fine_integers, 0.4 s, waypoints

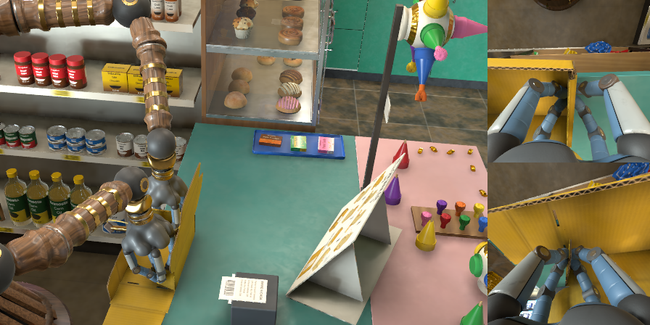R 653 -178 40, 20 -7 -98, 88 46 15, 1, tips 0 -10 177, 11 3 178, 0 11 177, -10 -1 177. L 640 34 29, 0 1 -100, -63 78 0, 18, tips 0 23 172, 13 -1 168, 0 -15 169, -20 1 171. Base. Camera 869 -1265 1140, -1 83 -56, 100 3 3
65304,-17762,3996,15340,24974,639,107,0,-986,17736,1050,252,17768,-6,1080,17729,-1035,-137,17740,63981,3425,2874,-10458,29571,80,1754,0,2258,17157,1300,-89,16781,7,-1455,16861,-1983,137,17146,0,0,0

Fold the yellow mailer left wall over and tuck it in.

65159,-17506,3172,15358,25175,521,0,100,1333,16082,-2383,-30,15099,40,-2229,15214,2375,-29,15161,64387,3665,2960,-10415,29597,79,151,0,1337,16600,706,570,16441,-496,-1250,16758,-117,-256,15960,7,-16,-5
